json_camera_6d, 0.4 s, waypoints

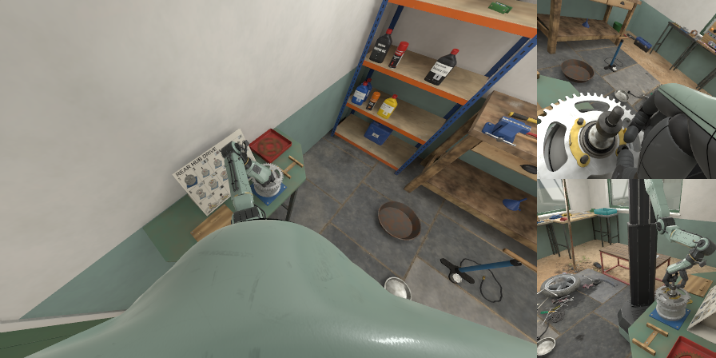R -25 6 991, 6 42 91, 91 35 -22, 5, tips 22 39 129, 24 71 131, 8 54 80, -13 50 71. Base. Head -3 58. Camera 992, 0 -53 -85
{"arm": {"position": [-0.025, 0.006, 0.991], "rotation": [0.406, -0.838, 0.365, 0.912, 0.347, -0.219], "gripper": 0.005, "thumb": [0.022, 0.039, 0.129], "index": [0.024, 0.071, 0.131], "middle": [0.008, 0.054, 0.080], "ring": [-0.013, 0.050, 0.071]}, "base": [0.000, 0.000, 0.000], "head": [-0.055, 1.013]}

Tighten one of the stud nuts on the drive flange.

{"arm": {"position": [-0.023, 0.008, 0.995], "rotation": [-0.233, -0.892, 0.387, 0.972, -0.201, 0.122], "gripper": 0.006, "thumb": [0.022, 0.039, 0.129], "index": [0.024, 0.073, 0.131], "middle": [0.008, 0.053, 0.088], "ring": [-0.013, 0.048, 0.079]}, "base": [0.000, 0.000, 0.001], "head": [-0.054, 1.013]}
